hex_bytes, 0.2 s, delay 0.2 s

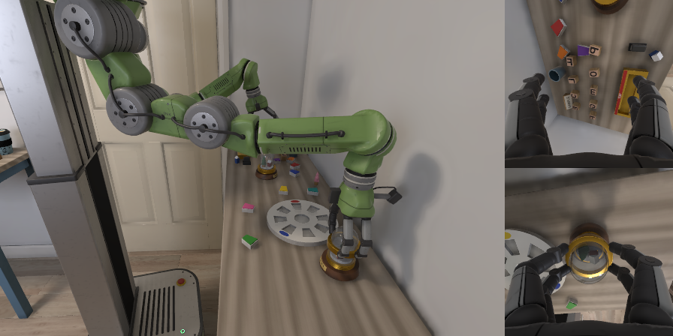R 218 393 455, 0 100 0, -3 0 -100, 57, tips 19 -36 146, 18 37 146, -18 37 146, -18 -36 146. L 55 321 1096, 30 95 8, -95 30 -4, 126, tips 18 74 147, 18 -74 147, -18 -74 147, -18 74 147. Base. Camera 1321, 1 43 90, 100 -2 0

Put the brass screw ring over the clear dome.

7FB80B83E800800800ABC800800800800800800800800800800800800800800800800800800000800800800800800800800800800800800800800800800
